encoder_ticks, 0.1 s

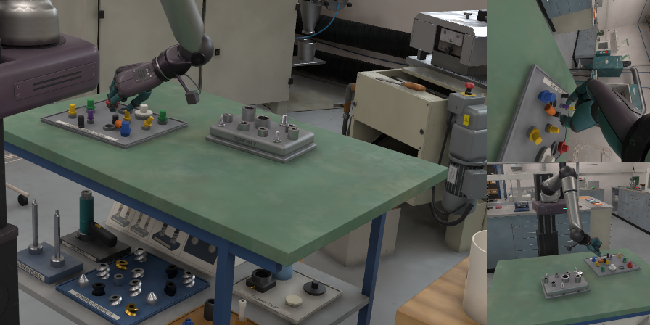R joints -3 75 -6 74 -121 -74 -25, 539 164 66, 29 60 -75, -88 48 4, 13, tips 15 27 125, 15 66 125, 7 43 74, -10 41 66, -21 39 60. Torso joints 876. Base. Camera -863 -917 621, 82 44 -36, 49 -87 7
2010,2897,1981,2887,674,1209,1762,13,15,27,125,15,66,125,7,43,74,-10,41,66,-21,39,60,876,0,0,2048

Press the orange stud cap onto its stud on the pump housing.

2015,2919,1985,2855,649,1185,1705,13,15,27,125,15,67,125,7,43,74,-10,41,66,-21,39,60,876,0,0,2048
